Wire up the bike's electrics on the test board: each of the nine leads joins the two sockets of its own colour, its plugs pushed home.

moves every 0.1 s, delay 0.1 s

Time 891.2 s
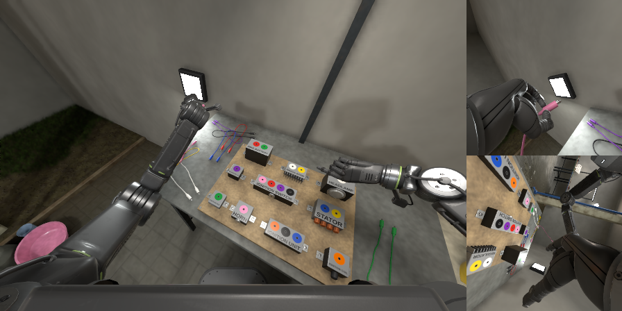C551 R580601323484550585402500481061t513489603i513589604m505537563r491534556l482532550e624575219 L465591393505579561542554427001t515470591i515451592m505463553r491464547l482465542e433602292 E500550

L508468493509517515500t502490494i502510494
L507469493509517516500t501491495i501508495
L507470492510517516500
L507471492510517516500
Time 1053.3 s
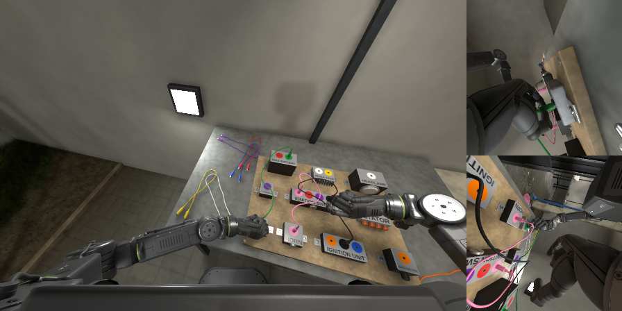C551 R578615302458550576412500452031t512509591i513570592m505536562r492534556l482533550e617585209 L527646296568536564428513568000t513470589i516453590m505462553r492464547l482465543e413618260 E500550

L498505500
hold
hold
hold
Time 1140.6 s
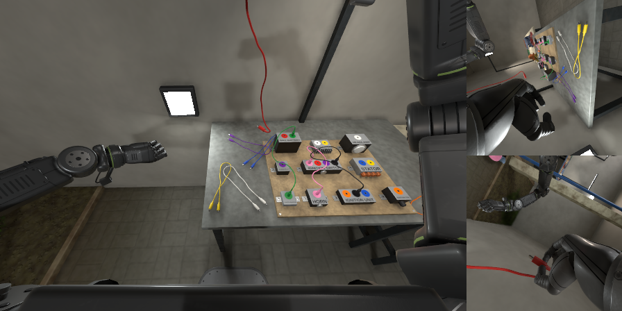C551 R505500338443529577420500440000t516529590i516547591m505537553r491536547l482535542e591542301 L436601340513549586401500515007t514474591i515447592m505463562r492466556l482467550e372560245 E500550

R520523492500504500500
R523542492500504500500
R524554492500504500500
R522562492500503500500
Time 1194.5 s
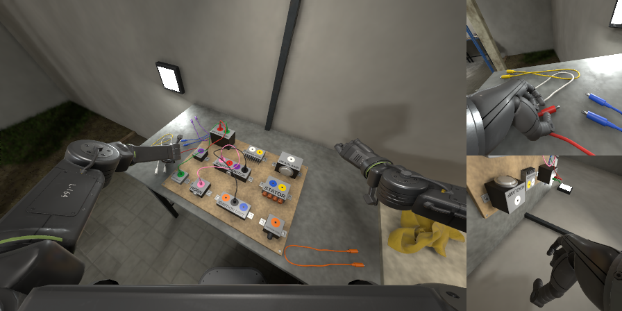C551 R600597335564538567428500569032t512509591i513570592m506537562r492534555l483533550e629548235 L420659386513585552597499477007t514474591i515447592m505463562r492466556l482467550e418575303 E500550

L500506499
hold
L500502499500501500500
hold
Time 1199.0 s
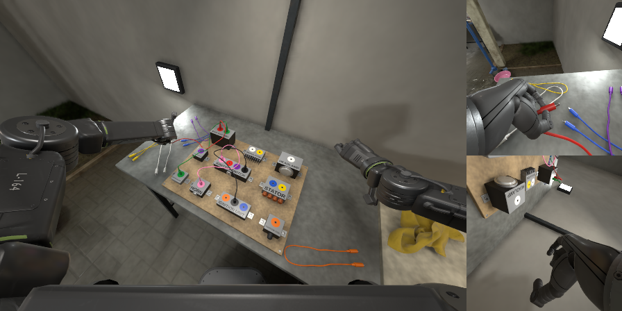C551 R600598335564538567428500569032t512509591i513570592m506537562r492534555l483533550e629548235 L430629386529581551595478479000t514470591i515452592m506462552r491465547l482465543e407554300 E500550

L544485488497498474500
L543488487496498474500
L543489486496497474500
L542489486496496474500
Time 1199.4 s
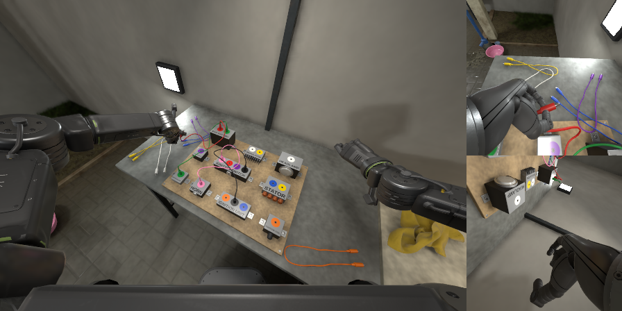C551 R600598335564538567428500569032t512509591i513570592m506537562r492534555l483533550e629548235 L445624382550571549586451483000t514470591i515452592m506462552r491465547l482465543e404554299 E500550

L540489486496495474500e497502498
L540489486495495475500e498501498
L539489485495495475500
L538488486494495475500
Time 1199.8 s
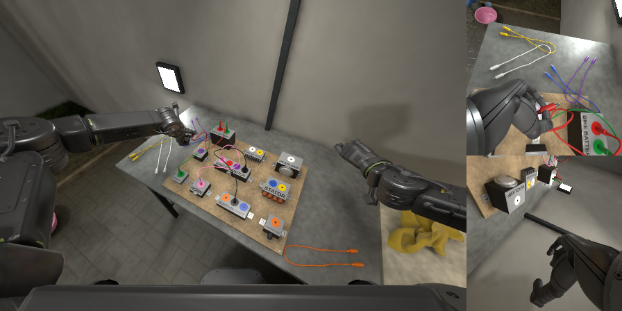C551 R600598335564538567428500569032t512509591i513570592m506537562r492534555l483533550e629548235 L459621378566557550569428491000t514470591i515452592m506462552r491465547l482465543e403555298 E500550

L537488486494494475500
L535486487494493476500
L533486486493493476500
L532486487493492476500
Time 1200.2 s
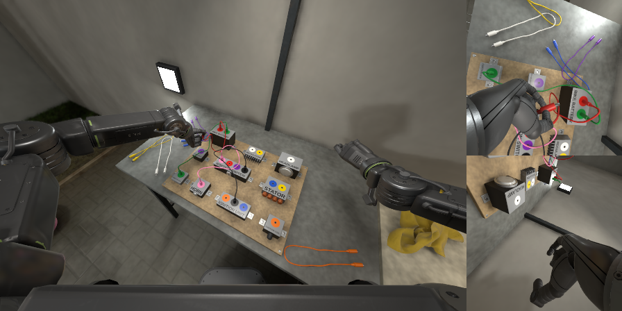C551 R600598335564538567428500569032t512509591i513570592m506537562r492534555l483533550e629548235 L472616374575540552547412500000t514470591i515452592m506462552r491465547l482465543e403557298 E500550

L530485487492492477500
L529485488492491477500
L528484489492491477500
L526485489491491478500
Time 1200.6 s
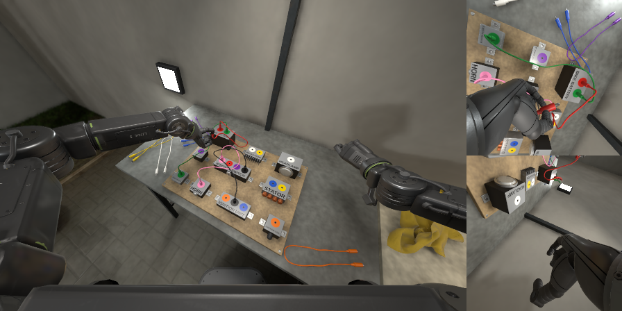C551 R600598335564538567428500569032t512509591i513570592m506537562r492534555l483533550e629548235 L483611370579525556522403512000t514470591i515452592m506462552r491465547l482465543e402560297 E500550

L524485490491490478500
L523485490490490479500t502483490r500499500e502505501
L521485491490490479500e502505501
L519485492490489479500e502505501
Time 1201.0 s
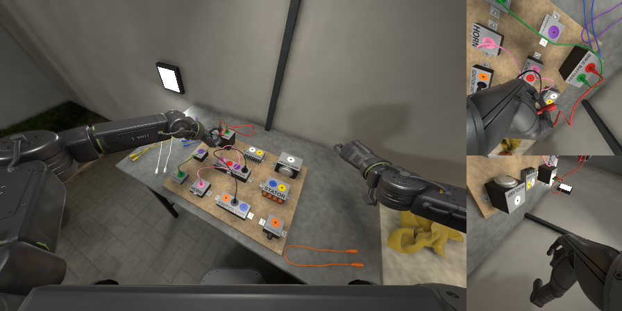C551 R600598335564538567428500569032t512509591i513570592m506537562r492534555l483533550e629548235 L491606368576512564496403524000t514470591i515452592m506462552r491464547l482465542e403562297 E500550

L517486493490489480500e501505500
L511490495493492486500
L506495496
hold
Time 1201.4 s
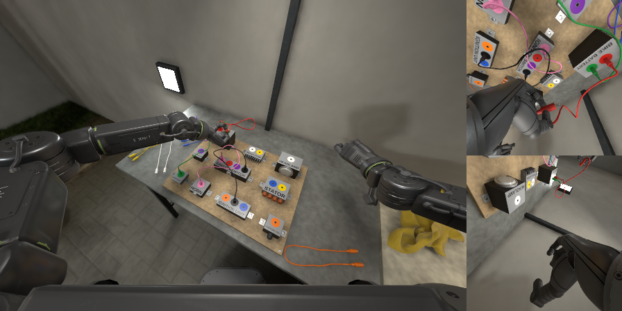C551 R600598335564538567428500569032t512509591i513570592m506537562r492534555l483533550e629548235 L496601366570505571474409532000t514470590i515452592m506462552r491464547l482465542e403563297 E500550

hold
hold
hold
L504495497496496494500
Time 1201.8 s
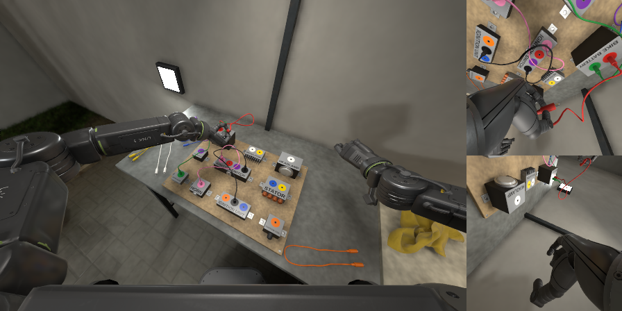C551 R600598335564538567428500569032t512509591i513570592m506537562r492534555l483533550e629548235 L496601366570504571472409532000t514470591i515452592m506462552r491464547l482465542e403563297 E500550

L508492496492492487500
L511489496489489483500
L511489496489488482500
L511490496488487482500
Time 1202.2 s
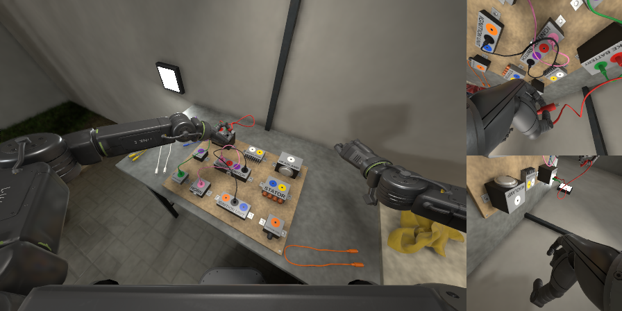C551 R600598335564538567428500569032t512509591i513570592m506537562r492534555l483533550e629548235 L499599366564502577458417537000t514470590i515452592m506462552r491464547l482465542e403564297 E500550

L509492496488487482500
L508493497487487482500
L506494497487486482500
L505495498487486483500
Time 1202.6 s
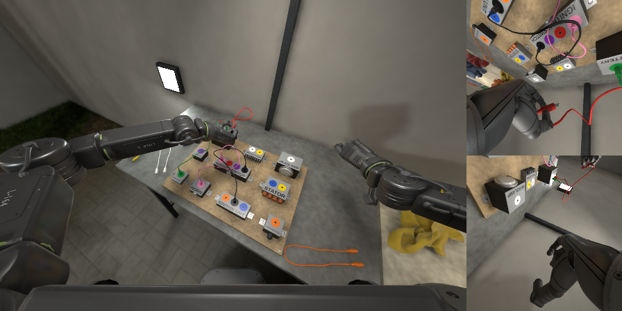C551 R600598335564538567428500569032t512509591i513570592m506537562r492534555l483533550e629548235 L502596365552502585437433540000t514470590i515452592m506462552r491464547l482465542e404569296 E500550

L503497498487485483500
L501499499487485484500
L500501499486485484500
L499504499486484485500
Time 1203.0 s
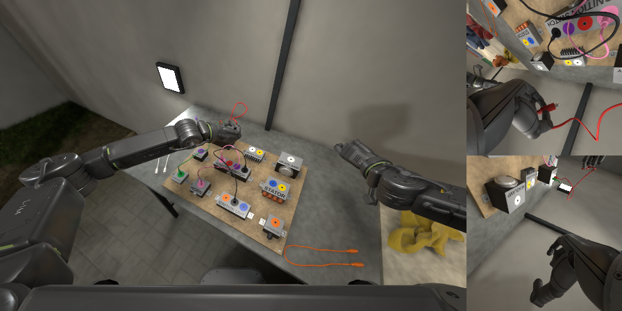C551 R600598335564538567428500569032t512509591i513570592m506537562r492534555l483533550e629548235 L502596366538507592420453537000t514470590i515452592m506462552r491464547l482465542e406581294 E500550

L498506499486484485500
L497508499486483486500e513534488
L496510499486483486500e514532488
L495513499486483486500
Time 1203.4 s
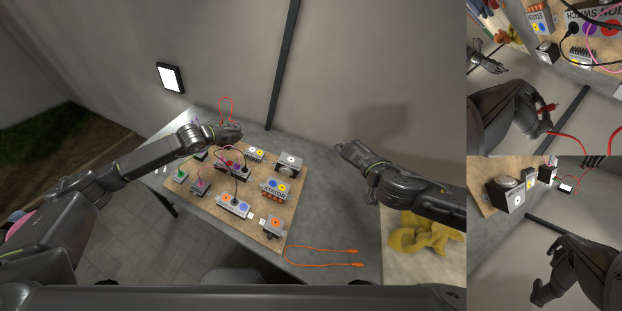C551 R600598335564538567428500569032t512509591i513570592m506537562r492534555l483533550e629548235 L502598366523518596408472527000t514470590i515452592m506462552r491464547l482465542e410592290 E500550

L494517498486483487500
L493521497486483487500
L492527497487482488500
L492536495487482488500e520535476
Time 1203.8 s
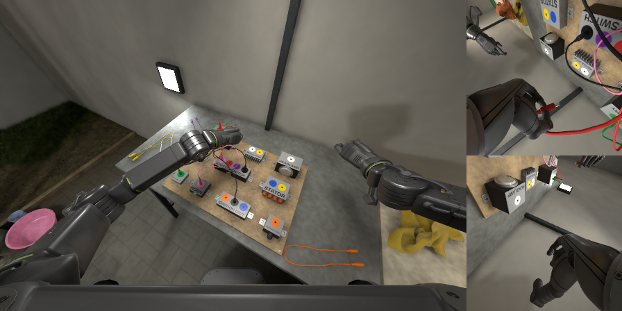C551 R600598335564538567428500569032t512509591i513570592m506537562r492534555l483533550e629548235 L499605366508532595401490512000t514470590i515452592m506462552r491464547l482465542e415603284 E500550

L492545494487482490500
L493549493489485492500e528539465
L494550492492489494500e536541458
L495544492e534535460
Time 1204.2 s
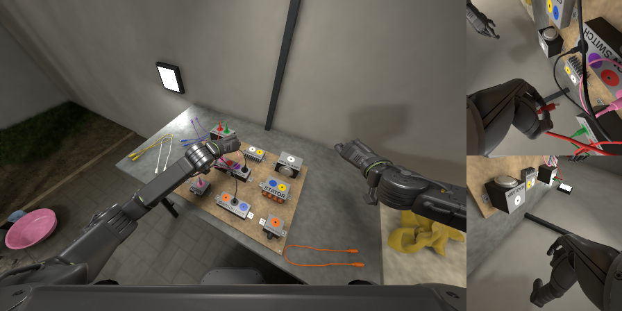C551 R600598335564538567428500569032t512509591i513570592m506537562r492534555l483533550e629548235 L497619364495545589400502493000t514470590i515452592m506462552r491464547l482465542e424615274 E500550

L496537492498497499500e526525468
L498527493499498500500
L499520494
hold
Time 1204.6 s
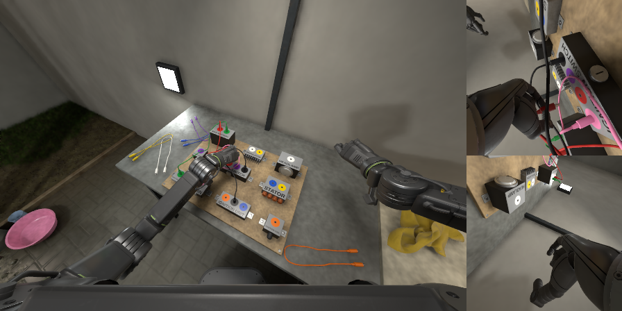C551 R600598335564538567428500569032t512509591i513570592m506537562r492534555l483533550e629548235 L496631362492547588401503489000t514470590i515452592m506462552r491464547l482465542e430622265 E500550

L499505498
hold
hold
hold
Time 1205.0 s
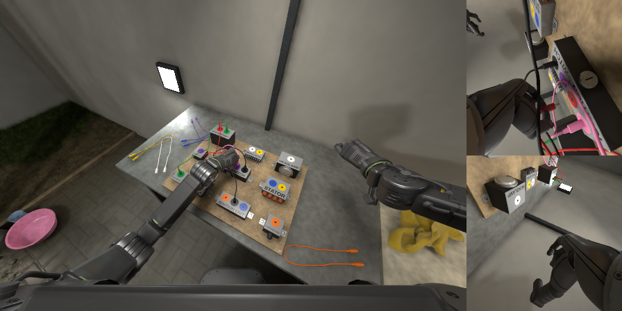C551 R600598335564538567428500569032t512509591i513570592m506537562r492534555l483533550e629548235 L496633362492548588401503489000t514470590i515452592m506462552r491464547l482465542e431622264 E500550

L499501500500500498500e502501499
L499504502500500496500e505502497
L499509502500500494500e506503495
L499512501500500494500e506504493
L499513499500500495500e506504493
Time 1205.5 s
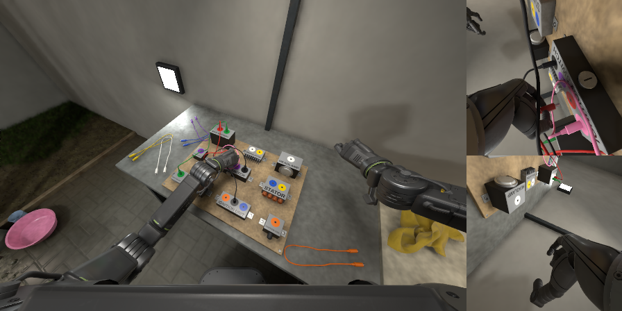C551 R600598335564538567428500569032t512509591i513570592m506537562r492534555l483533550e629548235 L496635362494548587401508489000t514470590i515452592m506462552r491464547l482465542e432623263 E500550

L499511498e506504494
L497507496e505503493
L495502494e502503492
L491500490
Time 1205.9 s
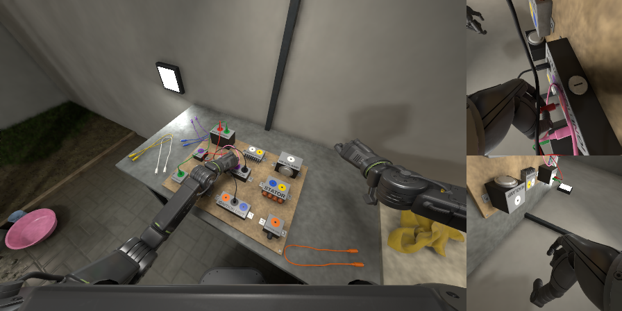C551 R600598335564538567428500569032t512509591i513570592m506537562r492534555l483533550e629548235 L496639362495548587401511489000t514470590i515452592m506462552r491464547l482465542e434624260 E500550

L488499486
L487499485
L488499486e494503486
L495499494
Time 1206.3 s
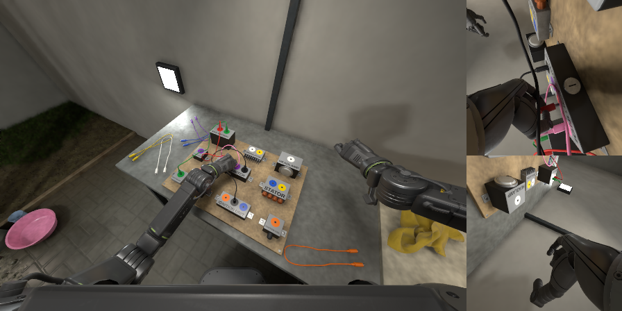C551 R600598335564538567428500569032t512509591i513570592m506537562r492534555l483533550e629548235 L492639358495548587401511489000t514470590i515452592m506462552r491464547l482465542e431625256 E500550

L502499502
L508499509
L510500512
L509500510
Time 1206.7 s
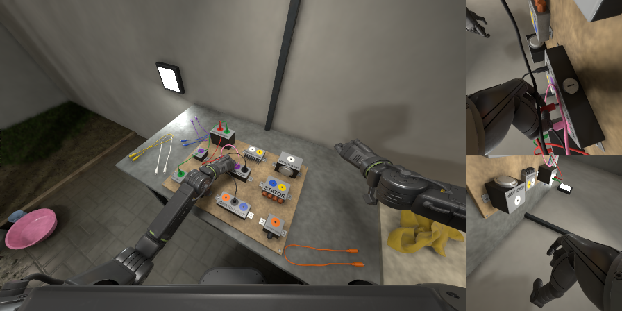C551 R600598335564538567428500569032t512509591i513570592m506537562r492534555l483533550e629548235 L493639359495548587401511489000t514470590i515452592m506462552r491464547l482465542e434625257 E500550

L506499507
hold
L500499501
hold
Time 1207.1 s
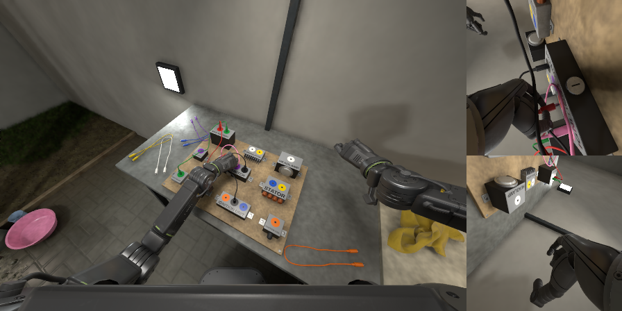C551 R600598335564538567428500569032t512509591i513570592m506537562r492534555l483533550e629548235 L495639361495548587401511489000t514470590i515452592m506462552r491464547l482465542e435625259 E500550

hold
L500500499
L500501499
L500503499
L499504499
L499505499
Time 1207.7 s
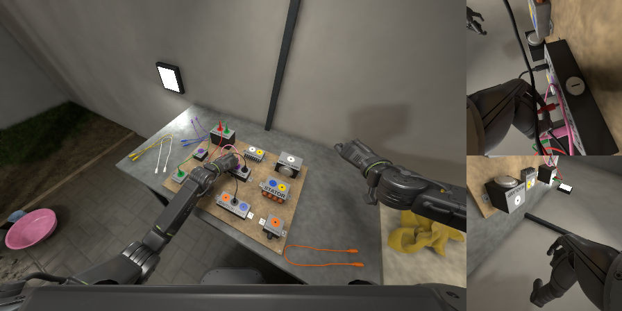C551 R600598335564538567428500569032t512509591i513570592m506537562r492534555l483533550e629548235 L495639362495548587401511489000t514470590i515452592m506462552r491464547l482465542e436625259 E500550

L499505499
L499506499
L499507500
hold
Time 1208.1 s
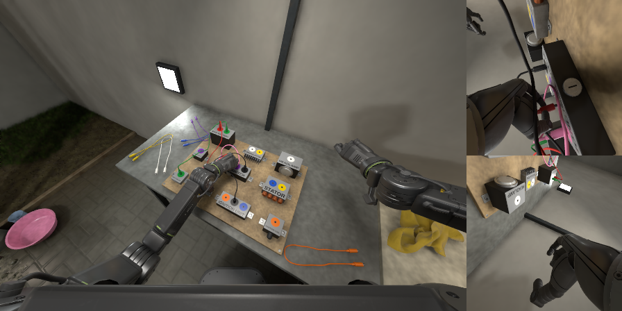C551 R600598335564538567428500569032t512509591i513570592m506537562r492534555l483533550e629548236 L495641362495548588401511489000t513470590i515452592m506462552r491464547l482465542e436625259 E500550

hold
hold
L498504499t505481488i504519487
L498505499t507475482i506523481
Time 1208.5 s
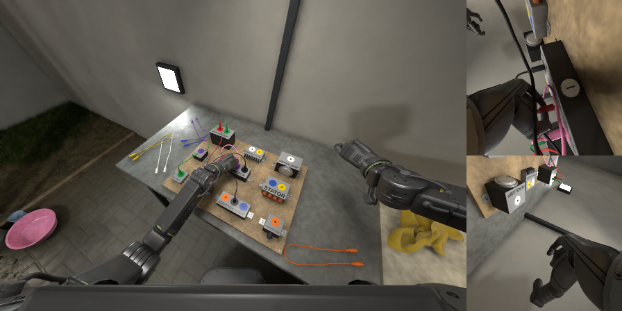C551 R600598336564538567428500569032t512509591i513570592m506537562r492534555l483533550e629548236 L496641362495548588401511489000t512470590i515452592m506462552r491464547l482465542e436625259 E500550

L497506499t507475481i506524480
L497508499i506524479
L496509499
L496510499t508475481i506525479
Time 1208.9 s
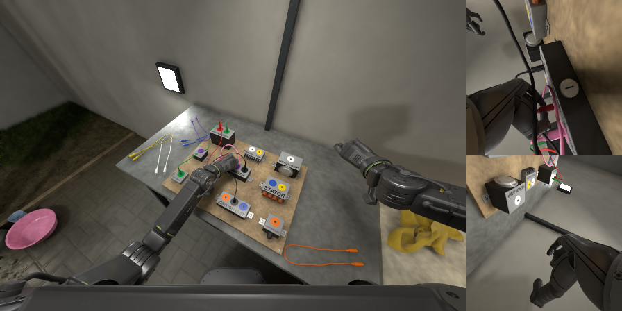C551 R600598336564538567428500569032t512509591i513570592m506537562r492534555l483533550e629548236 L495642362496548588401511489000t511469590i515451592m506462552r491464547l482465542e435625259 E500550

hold
hold
hold
hold
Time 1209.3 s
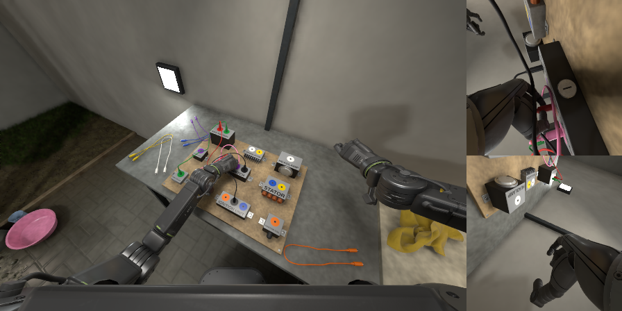C551 R600598336564538567428500569032t512509591i513570592m506537562r492534555l483533550e629548236 L495642362496548588401512489000t509468589i515451592m506462552r491464547l482465542e435625259 E500550

L498503499
L499499499
hold
L499499500
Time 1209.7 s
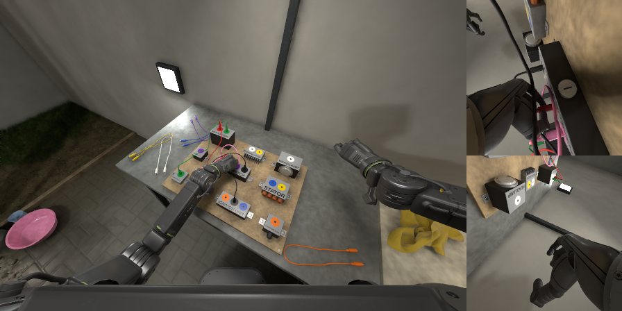C551 R600598335564538567428500569032t512509591i513570592m506537562r492534555l483533550e629548236 L495642362495548587401511489000t510468590i515451592m506462552r491464547l482465542e436625259 E500550

hold
hold
hold
Lt508477482i506525480
L499499499t507479485i505523483
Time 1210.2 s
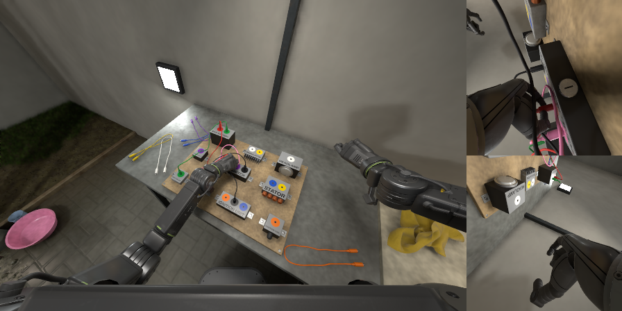C551 R600598335564538567428500569032t512509591i513570592m506537562r492534555l483533550e629548235 L495642362495548587401511489000t511468590i515451592m506462552r491464547l482465542e436625259 E500550

L499496499t507480486i505522484
L499492499t506481487i504521485
L499486499t506483489i504519488e499499503
L499482498t504487493i503515492r500499499e499499503
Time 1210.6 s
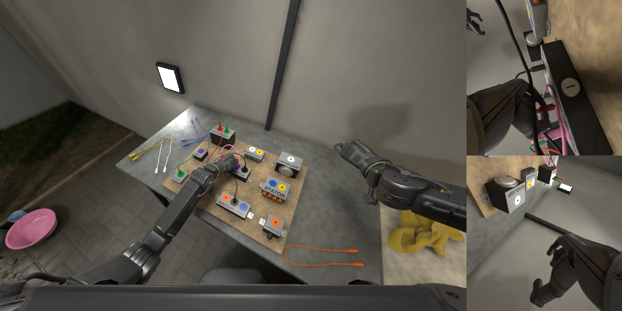C551 R600598335564538567428500569032t512509591i513570592m506537562r492534555l483533550e629548235 L495640362495548587401511489000t512469590i516452592m506462552r491464547l482465542e436625258 E500550

L499483498t504489494i502513493e499499503
L499486499e500499503
hold
hold
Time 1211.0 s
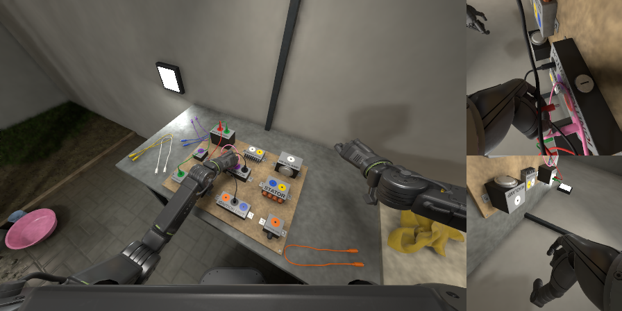C551 R600598335564538567428500569032t512509591i513570592m506537562r492534555l483533550e629548235 L495635362495548587401511489000t513470591i516452593m506462552r491463546l482465542e436625259 E500550

L499498499
hold
Lt503487493i502513492r500500501
hold
L501500501501500499500t503486492i502514491
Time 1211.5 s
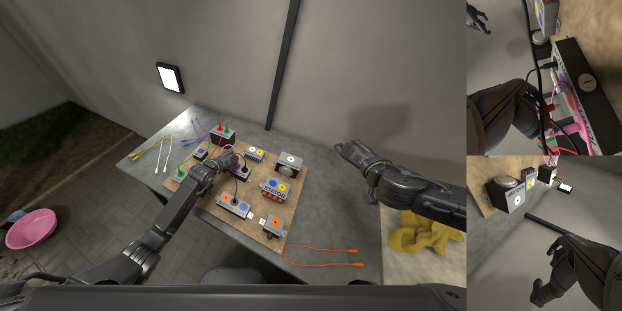C551 R600598335564538567428500569032t512509591i513570592m506537562r492534555l483533550e629548235 L495635361495548587401511489000t513470591i515452592m506462552r491463547l482465542e436625259 E500550

L503502503503500498500
L504506504504500497500
L503510503505500496500t503485492i502515491
L501512501505499496500i502515490
